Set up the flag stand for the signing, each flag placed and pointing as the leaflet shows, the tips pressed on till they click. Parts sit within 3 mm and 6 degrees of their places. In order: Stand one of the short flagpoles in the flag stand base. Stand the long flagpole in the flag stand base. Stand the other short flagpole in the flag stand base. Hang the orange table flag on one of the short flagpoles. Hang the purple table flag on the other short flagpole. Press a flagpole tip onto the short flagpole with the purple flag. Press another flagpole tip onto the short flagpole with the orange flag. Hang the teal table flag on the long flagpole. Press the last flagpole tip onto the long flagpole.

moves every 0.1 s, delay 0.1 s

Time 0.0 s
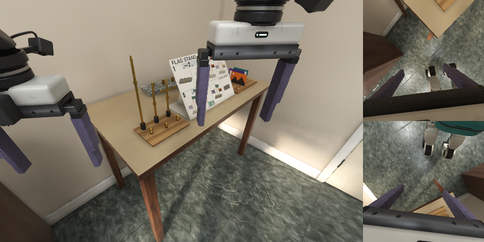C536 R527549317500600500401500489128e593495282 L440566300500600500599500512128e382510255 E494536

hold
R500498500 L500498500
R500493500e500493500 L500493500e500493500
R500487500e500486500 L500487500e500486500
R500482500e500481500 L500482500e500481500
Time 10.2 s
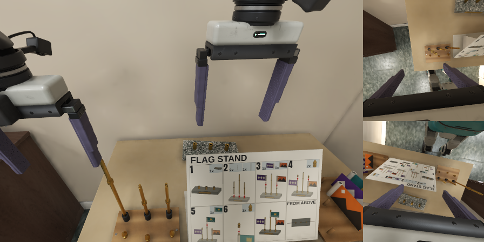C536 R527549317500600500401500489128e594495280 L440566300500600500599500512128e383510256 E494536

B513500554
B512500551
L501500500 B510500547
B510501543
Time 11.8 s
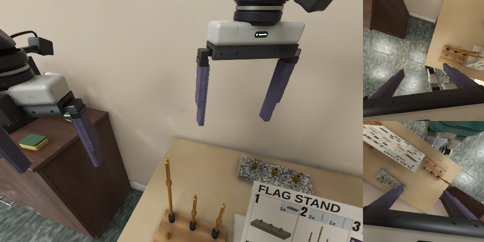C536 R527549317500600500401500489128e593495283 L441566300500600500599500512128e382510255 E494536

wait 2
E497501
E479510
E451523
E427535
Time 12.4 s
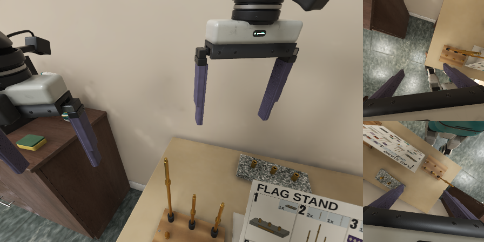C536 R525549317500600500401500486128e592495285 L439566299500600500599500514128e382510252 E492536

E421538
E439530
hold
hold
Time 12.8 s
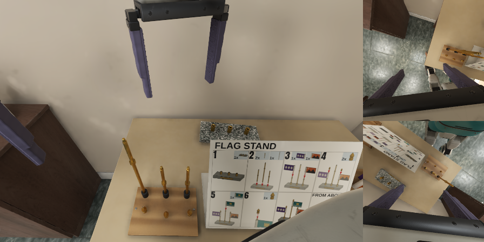C545 R497546322500600500410500457128e570492311 L420562279500600500590500543128e379507217 E475545

hold
hold
hold
hold
R500502500500500500478 L500500500500499500500
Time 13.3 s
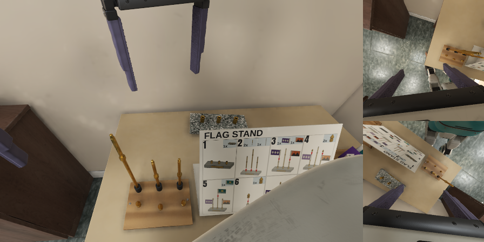C546 R492545322500600500412500453128e566491314 L418562275500600500588500547128e380506211 E472546

R501509497500503500500 L497500500500494500500
R503518494500506500460 L494500500500489500500
R505532490500509500460 L492500500500485500500
R505544487500513500460e509509504 L492500500500483500500
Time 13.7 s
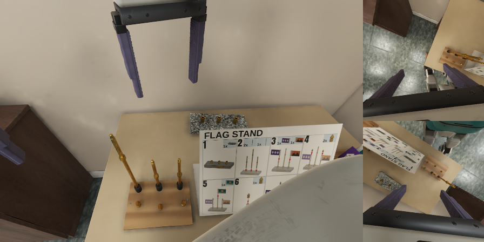C546 R493551320500600500409500459101e567492315 L416562275500600500582500557128e380506210 E472546

R506549485500515500472e508508504 L493500500500483500500
R507549484500515500468e506509505 L493500500500486500500
R507550484500515501500e503510506 L496499500501492500500
R506550484500515501500e500511507
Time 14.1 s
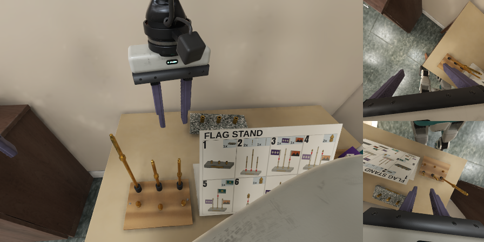C546 R496573313500600501402501480040e570496317 L413562275500600500567500574128e380506209 E472546

R506546485499514500500e497510507 L500500500
R505540487499512500500
R504529491500509500500
R503517494500505500500
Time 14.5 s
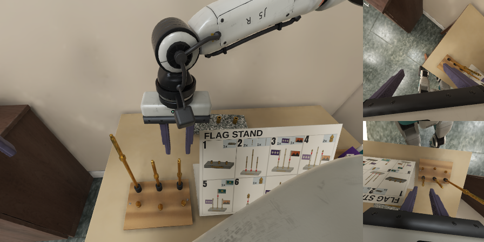C546 R498592307500600500400500500040e569501320 L413562275500600501566499575128e380506208 E472546

R501508497
hold
hold
hold
R500506501
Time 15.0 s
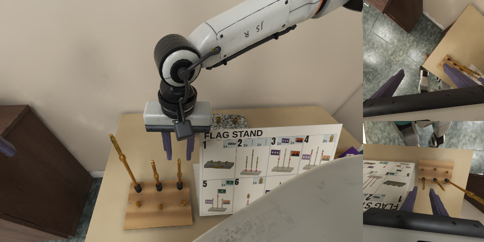C546 R499596306500600500400500502040e568502321 L413562275500600500566499575128e380506208 E472546

R500515501
R500526500
R500535500e489512507
R500536500e487513507
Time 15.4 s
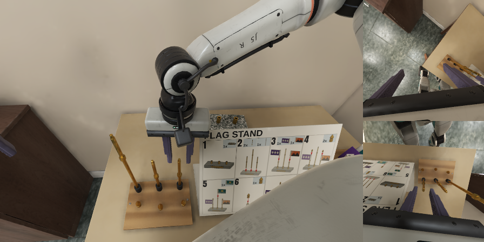C546 R499602306500600500400500503040e566505323 L413562275500600500566500575128e380506208 E472546

R500532500e489513506
R500523500
R500514500
R500506500
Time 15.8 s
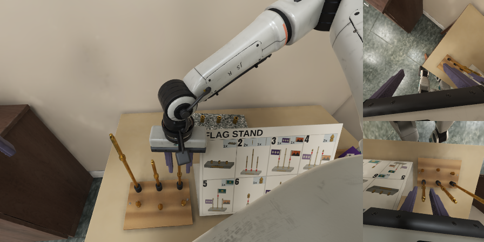C546 R499615306501600500400501502040e561510325 L413562275500600500566500575128e380506208 E472546

hold
hold
R500500500500501500460
hold
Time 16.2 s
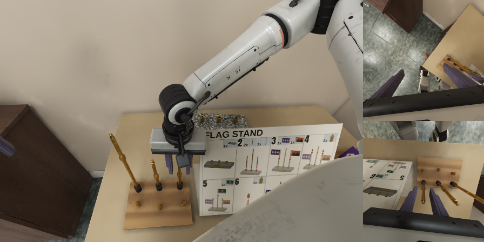C546 R499617306500600500400500503040e560511326 L413561275500600501566499575128e380506208 E472546

hold
hold
hold
hold
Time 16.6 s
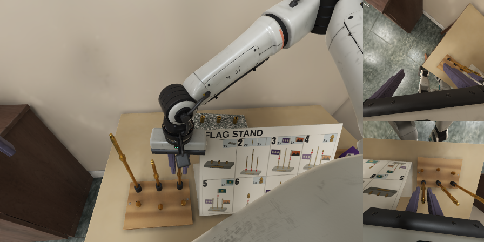C546 R499617306500600500400500503012e560511326 L413561275500600500566500575128e380506208 E472546

hold
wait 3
R500490500
R500480500
R500471500
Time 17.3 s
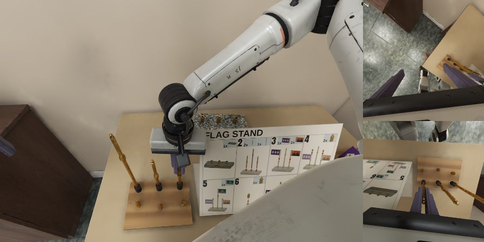C546 R499615306500600500400500503009e561510325 L413562275500600500566500575128e380506208 E472546

R499466503
R497469515
R496477529500500500500e509494496
R495487542e506500500
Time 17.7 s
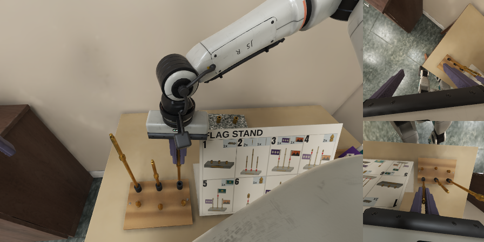C546 R498602309500600500400500503009e566505323 L413561275500600501566499575128e380506208 E472546

R497495550e504507503
R507500552e509510503
R518501551e516510501
R529500546e524509498
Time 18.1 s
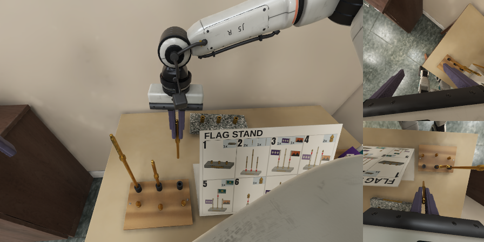C546 R498599329500600499400500503009e569508323 L413562275500600501566499575128e380506208 E472546

R537501541
R541501537e532518496
R544501533
R546501531
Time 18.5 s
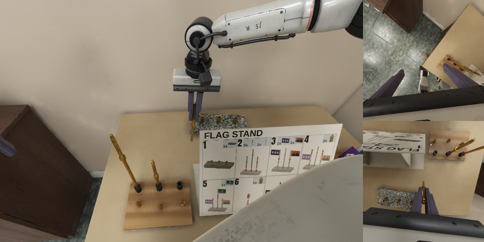C546 R513599348500600500400500503009e582514322 L413562275500600501566499575128e380506208 E472546

R546500531
R546500531
R545501530
R546501530
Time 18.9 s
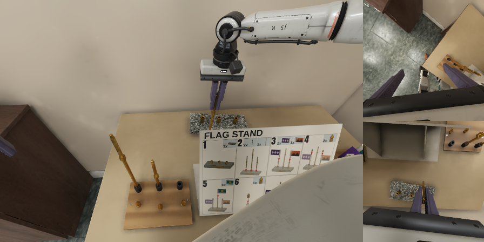C546 R534599362499600500400499503009e594519318 L413562275500600501566499575128e380506208 E472546

R546501530
R543501528
R537500525
R527500518
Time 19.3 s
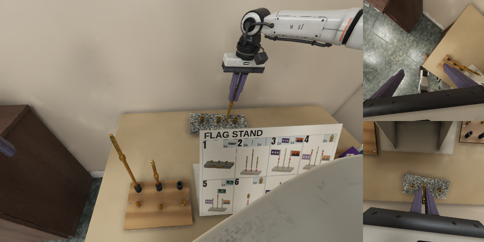C546 R553600375499600499400499503009e599523316 L413562275500600501566499575128e379506208 E472546

R517500512
R508500506
hold
hold
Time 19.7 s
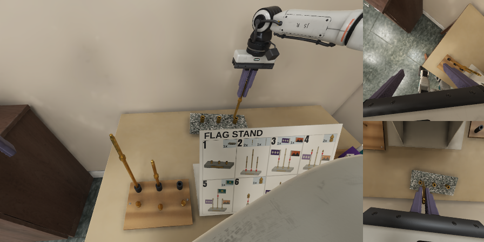C546 R562600381500600500400500503009e599525316 L413562275500600501566499575128e379506208 E472546

hold
R501501501
R503501502
R504501503
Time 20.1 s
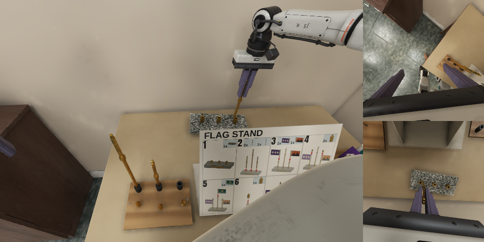C546 R562600381500600500400500503009e599525316 L413562275500600500566499575128e380506208 E472546

R505502503
R505502503
R504502503
R504502503
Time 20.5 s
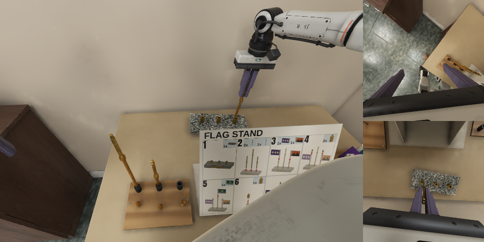C546 R564601382500600500400500503009e599525316 L413562275500600500566500575128e380506208 E472546

R503503502
R503504502
R503504502
R502504501
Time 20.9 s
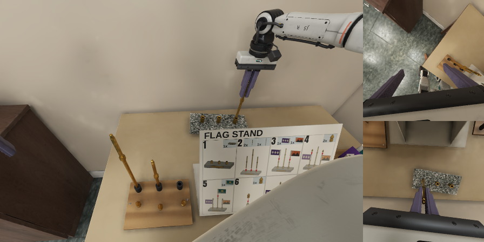C546 R566602383500600500400500503009e599526316 L413562275500600500566499575128e380506208 E472546

R500505500
R500506500
R500506500
R500505500
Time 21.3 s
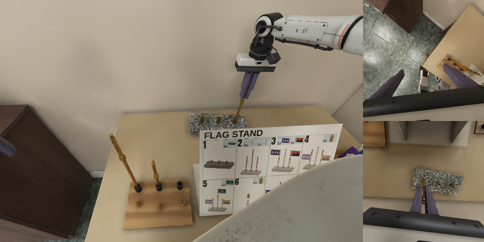C546 R566605383500600500400500503009e599526317 L413562275500600501566499575128e380506208 E472546

R500505500
R500506500
R500506500
R500505500
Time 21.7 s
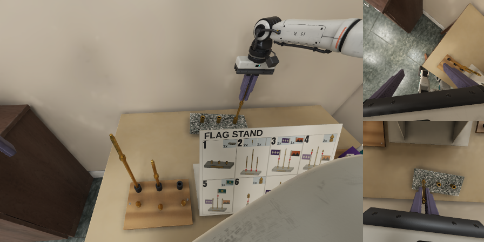C546 R566607383500600500400500503009e599527317 L413562275500600500566499575128e380506208 E472546

R500505500
R500505500
R500506500
R500506500
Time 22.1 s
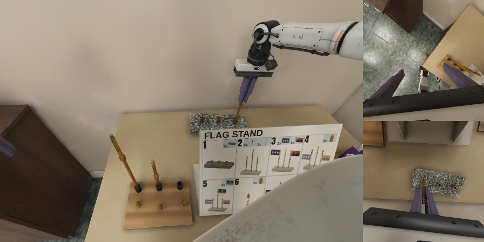C546 R566610383500600500400500503009e598528317 L413562275500600500566499575128e380506208 E472546

R500505500
R500504500
R500503500
hold
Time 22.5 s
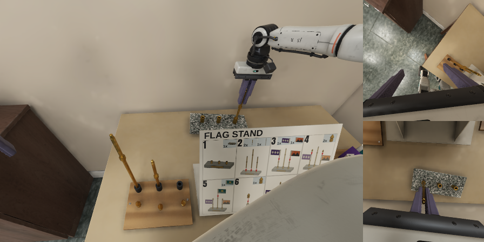C546 R566612383500600500400500503009e598529317 L413562275500600501566499575128e380506208 E472546

hold
R500501500500500500531
R500499500
R500492500
R500481500
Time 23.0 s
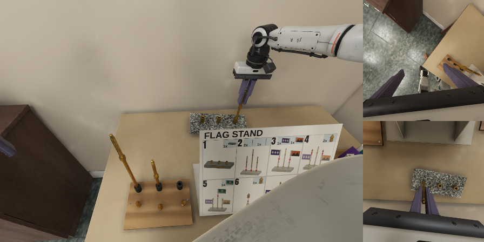C546 R566611383500600500400500503022e598529317 L413562275500600500566500575128e380506208 E472546

R500465500
R500455499
R496456497500501500500e500484497
R491463493500502500500
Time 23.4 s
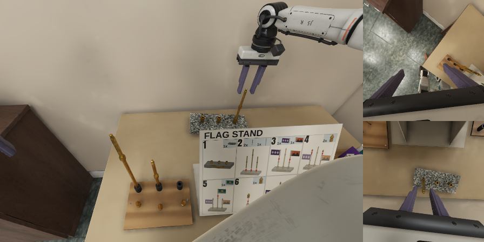C546 R566595383500600500400500503040e599525316 L413562275500600500566500575128e380506208 E472546

R478471484499504500500
R466477474499505500500
R459482469500506500500
R458486468500506500500
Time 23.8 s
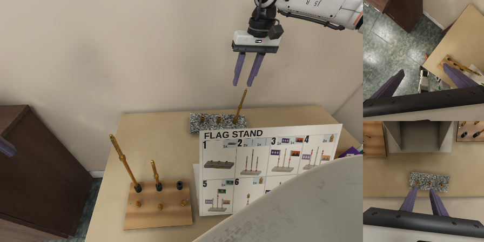C546 R554583375500600501400500510040e600520314 L413562275500600500566500575128e380506208 E472546

R457488468499506500500e491488502
R456488467499506501500e488485503
R456489467499506501500
R457489467499506501500
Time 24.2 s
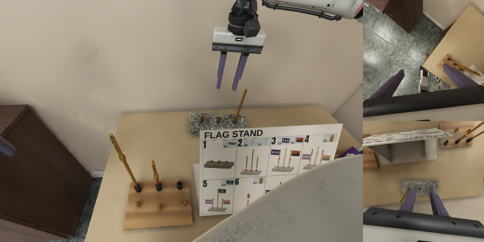C546 R536578360500600501402500519040e597515315 L413562275500600500566500575128e380506208 E472546

R457489468499506500500
R457488467499505500500
R456489467499505501500e474482505
R457489468500506501500e472481503
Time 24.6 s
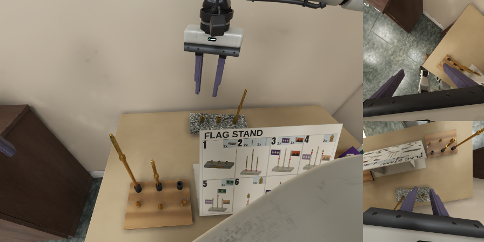C546 R517573346501600500404500528040e588509318 L413562275500600500566500575128e380506208 E472546

R457489468500506501500e469482503
R457488467500506501500e467483502
R457488467499506501500e464483500
R457489467499506501500
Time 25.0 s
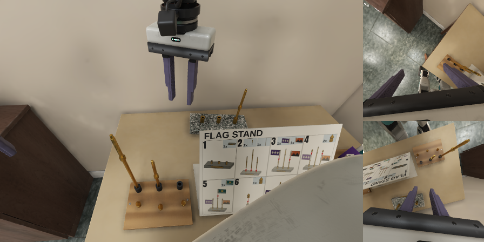C546 R498568331500600501407500537040e574501319 L413562275500600500566500575128e380506208 E472546

R457489468500506500500
R457488468500505501500
R457490467499505501500e459486490
R457492468499506501500
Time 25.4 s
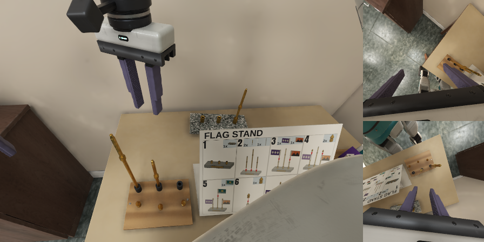C546 R479562317500600500410500544040e556494317 L413562275500600500566500575128e380506208 E472546

R460498471500506501500
R467505475500504501500
R479510484500503500500
R490511493
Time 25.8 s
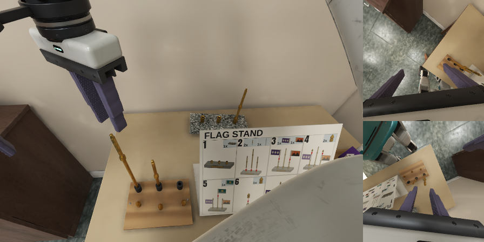C546 R463563305500600500414500551040e539491312 L413562275500600500566500575128e380506208 E472546

R497508498500501501500
hold
hold
hold
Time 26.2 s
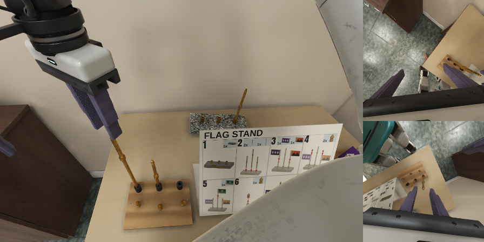C546 R461565304500600500415500553040e536492312 L413562275500600500566500575128e380506208 E472546

R500506500
R500515500
R501527501e498507504
R500535501e496510506
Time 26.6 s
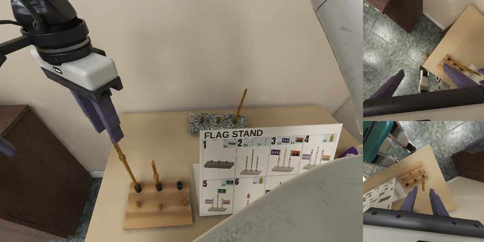C546 R461570304500600500415500553040e536493313 L413562275500600501566499575128e380506208 E472546

R500536500e495512507
R500532499e495512506
R500523500e496509504
R500514500e498505502
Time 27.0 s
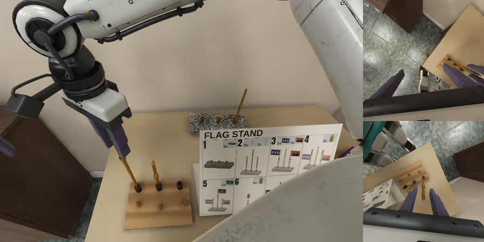C546 R461585304500600500415500553040e533498315 L413562275500600500566500575128e380506208 E472546

R500506500
R500502500
hold
R500500500500500500460
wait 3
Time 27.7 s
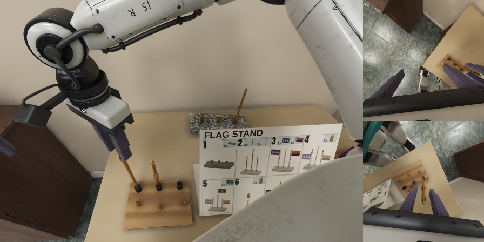C546 R461587304500600500415500553040e533499316 L413562275500600501566499575128e380506208 E472546

hold
hold
hold
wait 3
R500491500
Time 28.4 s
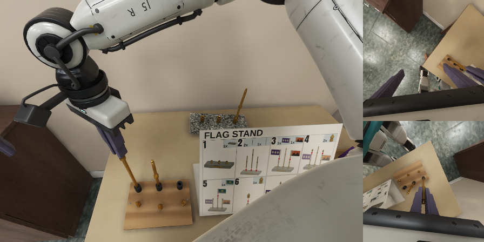C546 R461587304500600500415500553009e533499316 L413562275500600500566500575128e380506208 E472546

R500481500
R500472500
R502468502500501500500
R509471509500505500500
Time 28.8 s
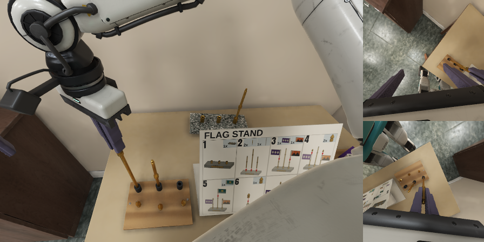C546 R462580304500600500415500553009e534497315 L413562275500600500566500575128e380506208 E472546

R518477517500509500500
R529485525500511500500e531493503
R536492532500513500500e537496504
R539497535500514500500e539501505
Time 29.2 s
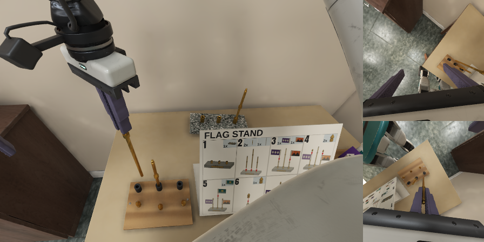C546 R469570311499600500422499562009e544493315 L413562275500600501566499575128e380506208 E472546

R540500536500514499500e537504505
R539501536500514499500e535505503
R539501535500514499500e533506501
R539500536500513499500e532508500
